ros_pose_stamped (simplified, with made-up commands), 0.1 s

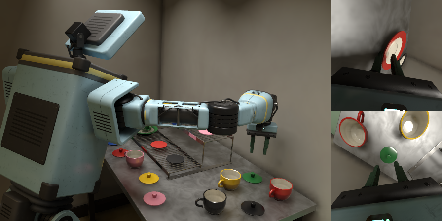R 456 -632 143, -1 -1 -100, -34 94 0, 40. L 629 301 27, 76 21 -62, 60 15 79, 23. Base. Camera -662 -858 666, 81 49 -32, 53 -85 3
right_pose: {position: {x: 0.4560, y: -0.6320, z: 0.1427}, orientation: {x: 0.171, y: -0.985, z: 0.002, w: 0.005}}
right_gripper: {position: 0.0403}
left_pose: {position: {x: 0.6287, y: 0.3009, z: 0.0271}, orientation: {x: 0.548, y: 0.713, z: 0.349, w: 0.263}}
left_gripper: {position: 0.0233}
base: {forward: 0.0000, left: 0.0000, turn_left: 0.000}

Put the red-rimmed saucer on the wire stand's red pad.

right_pose: {position: {x: 0.4560, y: -0.6321, z: 0.1425}, orientation: {x: 0.171, y: -0.985, z: 0.002, w: 0.005}}
left_pose: {position: {x: 0.6287, y: 0.3009, z: 0.0279}, orientation: {x: 0.547, y: 0.713, z: 0.350, w: 0.266}}
left_gripper: {position: 0.0013}
base: {forward: 0.0000, left: 0.0003, turn_left: 0.000}
